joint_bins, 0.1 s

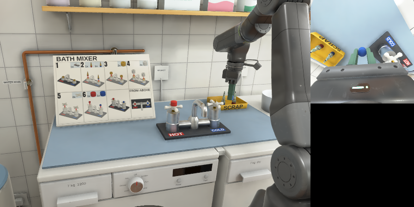R joints 45 36 73 0 71 -55, 396 -427 128, 0 -1 -100, -18 98 0, 25. Torso joints 410. Base. Camera 71 589 471, 54 -76 -36, -81 -59 3

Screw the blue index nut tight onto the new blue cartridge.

121 121 133 128 130 106 0 128 128 128 128
